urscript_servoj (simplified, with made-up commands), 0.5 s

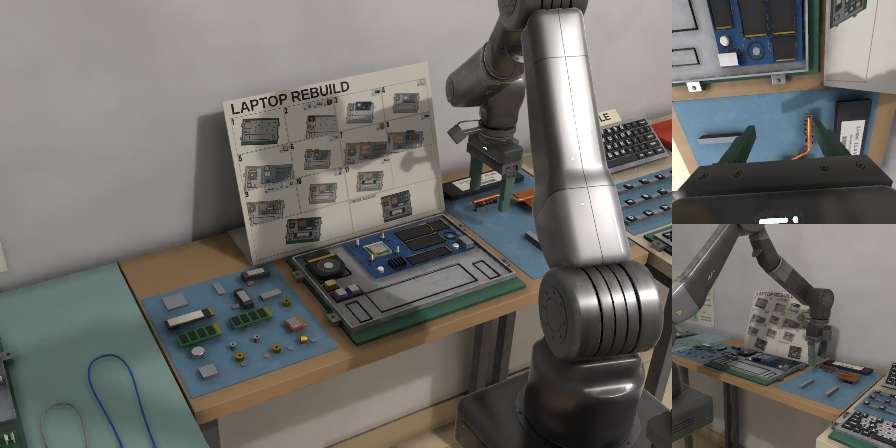R joints 17 49 76 1 55 -108, 574 -224 62, 0 1 -100, 100 1 0, 81. Torso joints 433. Base. Camera -507 653 835, 76 -38 -52, -45 -89 -1
servoj([0.2986, 0.8472, 1.3314, 0.0099, 0.9636, -1.8864])
rq_move(66)
set_torso([0.433])
set_base([0.000, 0.000, 0.0000])

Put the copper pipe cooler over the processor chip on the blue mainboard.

servoj([0.4717, 0.9552, 1.1193, -0.0011, 1.0637, -2.0485])
set_base([0.000, 0.000, -0.0003])
